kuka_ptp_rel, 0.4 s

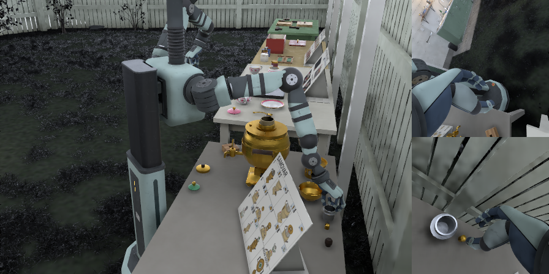R joints 108 26 -30 95 -3 20 36, 404 -562 777, 3 4 -100, 44 -90 -3, 36, tips 13 15 105, 20 64 105, 5 64 106, -8 34 56. L joints 153 9 -24 99 37 -77 122, 350 428 1077, 13 0 -99, 99 5 13, 35, tips 13 -15 104, 20 -63 105, 6 -63 106, -8 -33 55. Torso joints 731. Base. Camera -557 -1309 1611, 44 78 -44, 87 -49 0

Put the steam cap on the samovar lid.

R: PTP_REL {A1 -2.81, A2 0.43, A3 0.78, A4 -1.88, A5 2.27, A6 -0.61, A7 1.25}
R: GRIP(36.0)
L: GRIP(35.4)
